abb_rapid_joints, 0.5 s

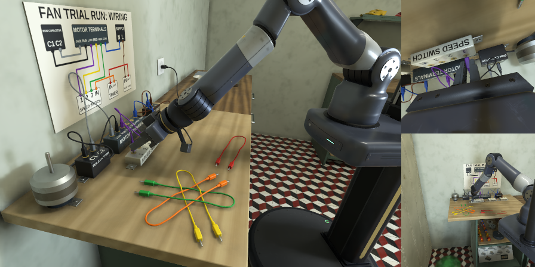R joints -12 68 66 -89 22 109, 755 60 56, 72 -23 -66, 30 95 0, 10. Torso joints 542. Base. Camera 649 649 388, -12 -89 -44, -99 10 6
MoveAbsJ [-11.7,68.2,66.4,-89.1,21.7,109.3], vmax, fine, tool0;
g_MoveTo 9.9;
Set_torso [542.4];
Set_base [0.0,0.0,0.0];

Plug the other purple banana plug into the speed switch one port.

MoveAbsJ [-11.7,70.5,65.3,-91.3,21.7,111.7], vmax, fine, tool0;
g_MoveTo 0.0;
Set_base [0.0,0.1,0.0];
